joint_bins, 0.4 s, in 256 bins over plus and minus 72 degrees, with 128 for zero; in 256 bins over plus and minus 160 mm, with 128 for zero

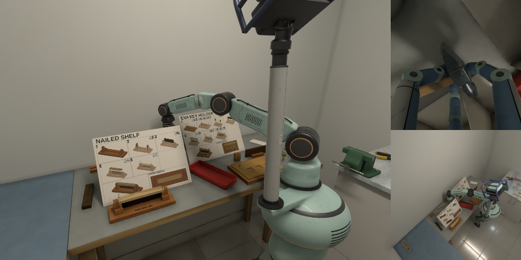R joints -33 61 43 -3 71 -165, 573 373 75, -1 0 -100, -95 -31 0, 25, tips 0 -19 145, 22 13 146, -16 7 145. Torso joints 306. Base. Camera -526 734 634, 84 -41 -35, -44 -90 0

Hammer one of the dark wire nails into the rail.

127 128 126 128 130 128 18 128 128 128 128 128 129 128 129 129 128 128 128 128
